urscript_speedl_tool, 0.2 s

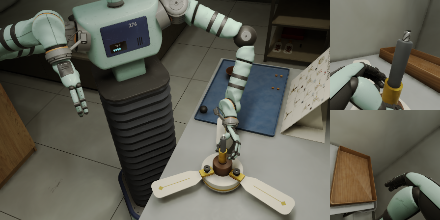R -280 527 638, 0 100 0, 38 0 -93, 81, tips 13 -10 103, 18 89 104, 3 90 105. L 141 983 796, -60 58 -56, -68 1 73, 46, tips 13 -10 105, 18 -68 106, 4 -68 105. Base. Camera 1938, -6 67 74, 100 10 0

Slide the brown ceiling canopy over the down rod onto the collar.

speedl(in_tool([0.000, 0.000, 0.000, 0.00, 0.00, 0.00]), a=5) # right
rq_move(0) # right
set_thumb([0.000, 0.000, 0.000]) # right
set_index([0.000, 0.000, 0.000]) # right
set_middle([0.000, 0.000, 0.000]) # right
speedl(in_tool([0.000, 0.000, 0.000, 0.00, 0.00, 0.00]), a=5) # left
rq_move(96) # left
set_thumb([0.000, 0.000, 0.000]) # left
set_index([0.000, 0.000, 0.000]) # left
set_middle([0.000, -0.005, 0.001]) # left
set_base([0.000, 0.000, 0.00])
